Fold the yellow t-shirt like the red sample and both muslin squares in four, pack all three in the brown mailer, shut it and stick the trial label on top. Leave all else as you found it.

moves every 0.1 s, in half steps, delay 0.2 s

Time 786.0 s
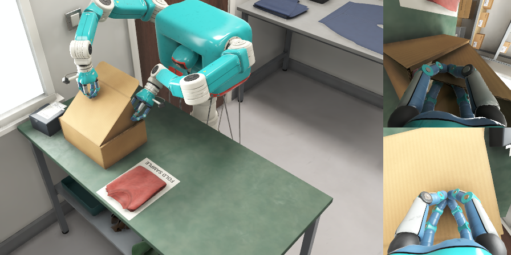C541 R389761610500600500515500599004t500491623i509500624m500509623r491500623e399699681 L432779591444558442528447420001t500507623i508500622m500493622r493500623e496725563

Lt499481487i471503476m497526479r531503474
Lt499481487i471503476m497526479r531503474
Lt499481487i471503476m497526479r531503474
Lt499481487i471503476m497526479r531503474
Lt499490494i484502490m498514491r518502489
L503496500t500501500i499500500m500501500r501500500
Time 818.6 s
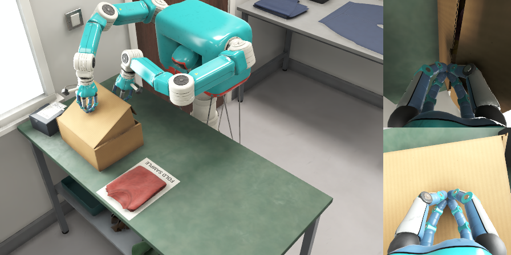C541 R387771598490599490515511598004t500491623i509500624m500509623r491500623e403706674 L416780623465594493501493400004t500508622i509500624m500491623r491500623e484734575

L483476493488500514500
Rm500508504 L483476493488500514500t500501501
L485480493486500515500r495500501
Rm500509505 L485482493486500515500t500502501
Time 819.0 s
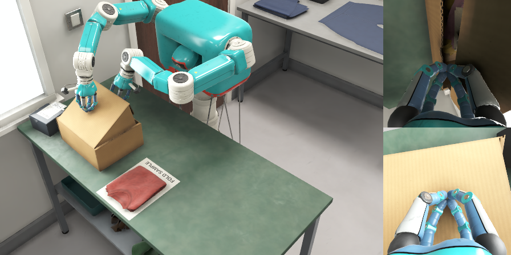C541 R386770597490599490515512598003t500491623i510500624m500508622r492500623e403705674 L413778621460591487501486401003t500508623i509500624m500491623r492500623e484732576

Rm500510506 L487482495487500516500
L489482495485500518500
R511522505m500512506 L489482495485500518500t500503501
Rr496500503 L489484495485500518500
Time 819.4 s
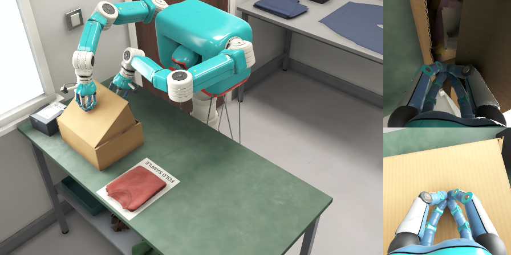C541 R386769597490599490515512598002t500491623i510500624m500506622r492500622e403705674 L410777619453585478503477403003t500507623i509500624m500491623r492500623e483731576

Rm500513506 L490484497487502516500r494500502e496486505
R511526505m500515506r495500503 L492482499489502512500
Rm500515506 L494482499492500510500t500504501
Rm500516506r494500503
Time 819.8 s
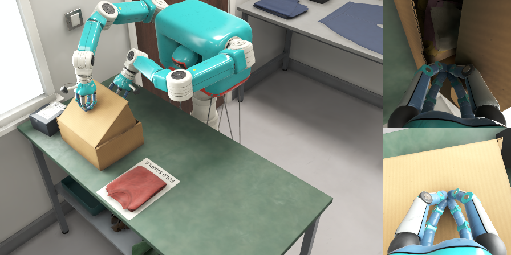C541 R386769597490599490515512598001t500491623i510500624m500506622r493500622e403705674 L409777618445578471505468405003t500507623i509500624m500491623r492500623e483730577

hold
Rm500517506 Lt500504502
Rm500518506r493500503
L497488500496502505500t500505503r493500503
Rm500519507 L496494501496502508500
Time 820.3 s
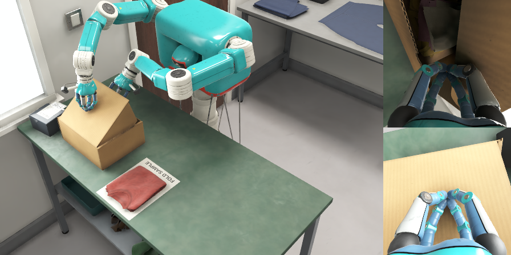C541 R386769597490599489515512598002t500491623i510500624m500506622r492500623e403705674 L409777618443576469506466406003t500508622i509500624m500491623r492500623e482729577

Rr492500504 L497498502494502509500
Rm500519508 L497496502492502510500
Rm500520508 L494494499491500511500
L493494497491500511500
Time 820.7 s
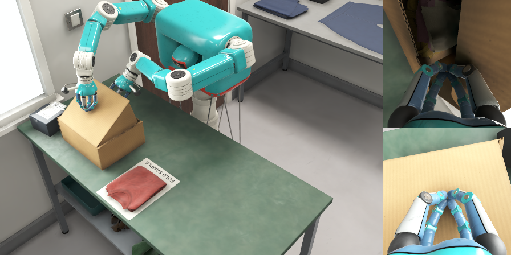C541 R387769597490599490515512598002t500491623i510500624m500507622r492500623e403705674 L408778618440573467507463407004t500508623i509500624m500491623r492500623e482730577

L492494496491502511500t500505502
L491492494489502512500
L489492495489500512500
L492490496491500511500t500506503
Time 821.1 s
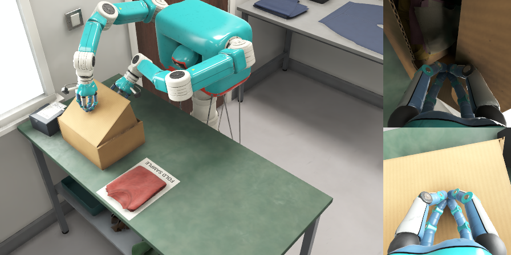C541 R387770597490599490515512598003t500491623i510500624m500508623r491500623e403705674 L407779616435566462509458410004t500508623i509500624m500491623r492500623e482731578

Rm500520507 L493490497492500510500
L494490495491500509500
Rm500519507r495500503 L497490495493500507500t500503501
L498490497495500506500r497500501
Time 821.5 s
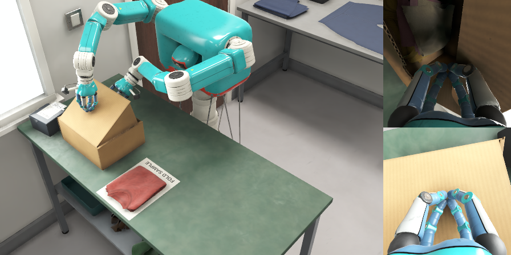C541 R387770597490599490515511598004t500491623i510500624m500508623r491500624e403705674 L405779615431559458512453413006t500511624i509500624m500491623r489500624e481732579

Rr495500502 L499492498495500503500t500502500r498500501
Lt500500499
Rm500517505 Lr499500500
Rr497500501 Lt500499499
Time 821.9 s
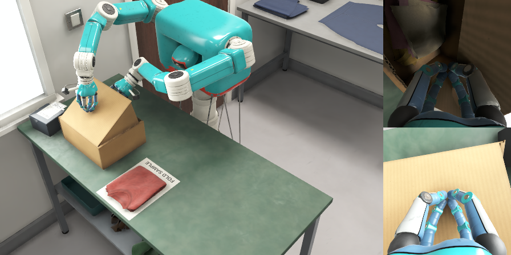C541 R387770597490599490515511598005t500491623i509500624m500510624r490500625e403705674 L404778614429555457514450414007t500512625i509500624m500491623r489500624e481732579

Rr498500501 L503494500500500500500t500498499r500500499
Rm500516505r498500500
Rr499500500 L504496502502500499500t500497499r501500500
R503514505 L508498504504500495500
Rm500516505 L510500508505500494500t500497498
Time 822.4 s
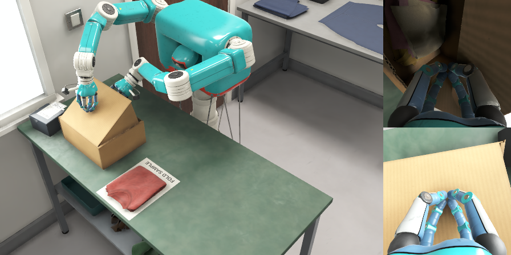C541 R387770597490599490515511598005t500491623i509500624m500510624r489500624e403705674 L404778614429555456514450414007t500511624i509500624m500491623r490500623e481732579

R502512503r500500499 L511500509505500494500t500497498
R502510503 L512498511505500494500
Rm500515505r501500500 L514498512507500493500r500500501
Rr502500500 L518498515507500493500
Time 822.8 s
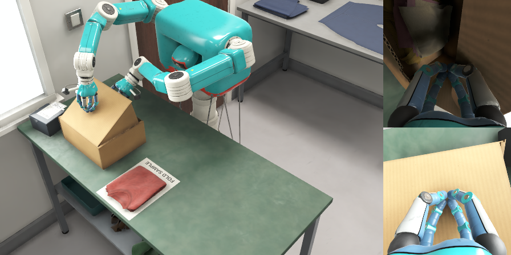C541 R387770598490599490515511598005t500491623i509500624m500510624r489500624e403705674 L406779615431559458512453413005t500509623i509500624m500491623r491500623e481732579

R502508503 L520498518505500494500e498494501
L520496518505500494500r499500500
Rm500514505 L522494517505500494500r499500500
R502506503m500514505 L523492518505498494500
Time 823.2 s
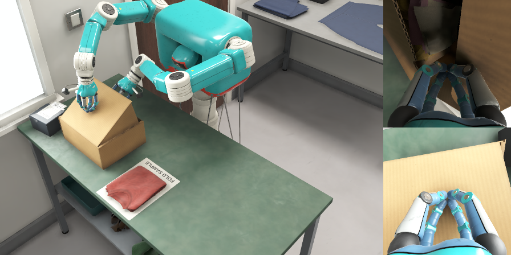C541 R387770598490599490515511598005t500491623i509500624m500510624r490500624e403705674 L409780618434565462510457410004t500509623i509500624m500491623r492500624e481732578

Rm500514504 L524492520505498494500
L524492520505500497500
R502504503 L524490520503500498500
Rm500513504 L522488517503500498500
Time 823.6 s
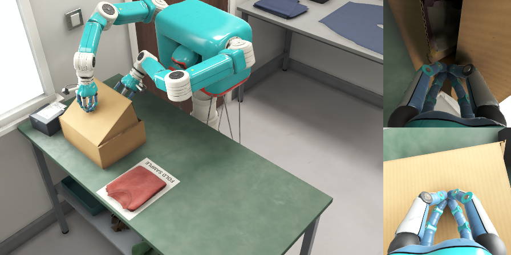C541 R387770598490599490515511598005t500491623i509500624m500510624r491500624e403705674 L414779622438570464508461408003t500508623i509500624m500491623r491500623e481732579

L522488517
Rm500511504 L522488514500500497500
L519490513502500496500t500500501
R500498503m500505503 L510494508
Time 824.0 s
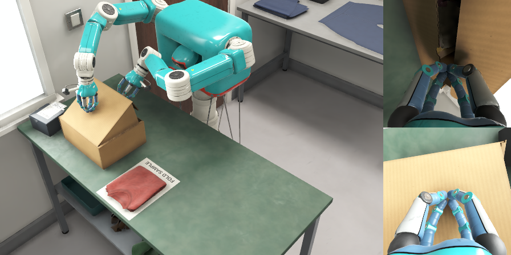C541 R387771598490599491515511598009t500491623i509500624m500514625r491500624e403706674 L419777626439571466508463408003t500508623i509500624m500491623r491500624e481732579

Rm500503502 L503498505r501500499
Rm500501501
Rm500501500 L501498502t500500499
Rm500499500 L501496502
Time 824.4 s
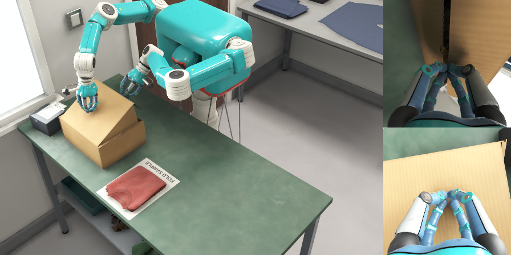C541 R387771598490599491515511598011t500491623i509500624m500516626r491500624e403706674 L421776628440573467507464407004t500509624i509500624m500491623r491500624e481731579

Rm500498499 L498484501e498484501
Rm500497499 L496472501
Rm500496499 L493470500
Rm500496499 L493472500
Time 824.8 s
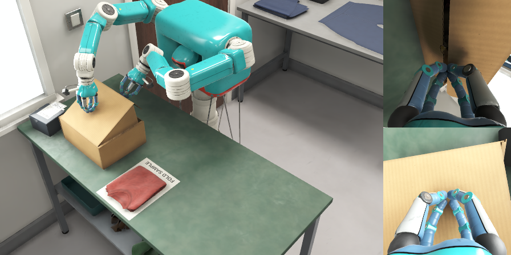C541 R387771598490599491515511598010t500491623i509500624m500514626r491500624e402706674 L421775628440573467507464407004t500509623i509500624m500491623r491500623e481730579

Rm500496499 L491478501
Rm500497499 L490486500
L489496498
Rm500499499 L488504496
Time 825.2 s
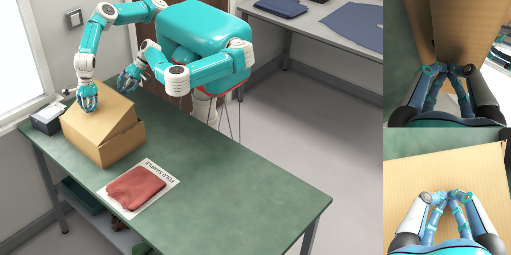C541 R387771598490599491515511598006t500491623i509500624m500510624r491500624e402706674 L419770628440573467507464407004t500509623i509500624m500491623r491500623e480727580

L489508495498500501500
L491510494497500502500
L491510491498500504500
L491508491498500504500t500500501
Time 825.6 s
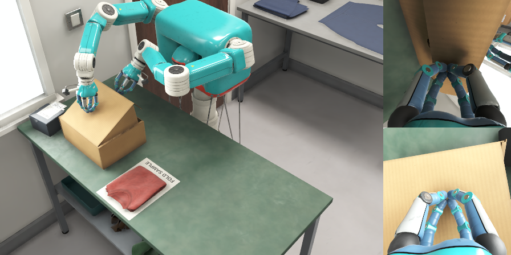C541 R387771598490599491515511598004t500491623i509500624m500509624r491500624e402706674 L416770627440572467507463407004t500509623i509500624m500491623r491500623e480727580

L493506490495500503500
R501500502 L493506493493500505500t500501501
L493506493495500506500
L493504493496500505500
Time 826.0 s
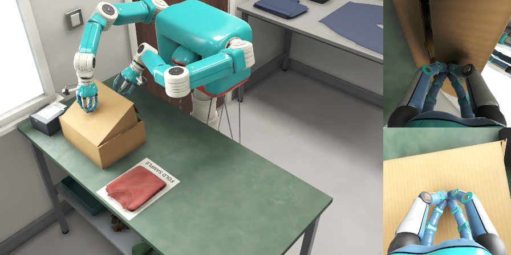C541 R387771598490599491515511598004t500491623i509500624m500509623r491500624e402706674 L414773625438570465508461408003t500508623i509500624m500491623r491500623e480728580

L495502493495500503500
L495502493
L498500497498500501500t500502501
hold
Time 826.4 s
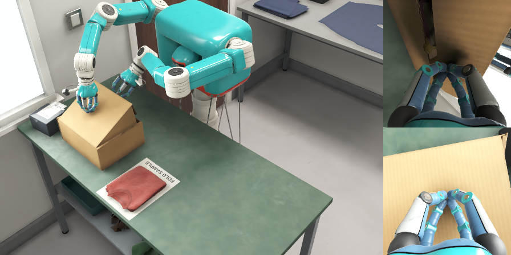C541 R387771598490599491515511598004t500491623i509500624m500509623r491500624e402706674 L412774623435566462509458410003t500508623i509500624m500491623r491500623e480729580

hold
R503500500 L499500498500500503500
R503502500499500498500 L499502498498500504500
R501504502 L499504498t500502501
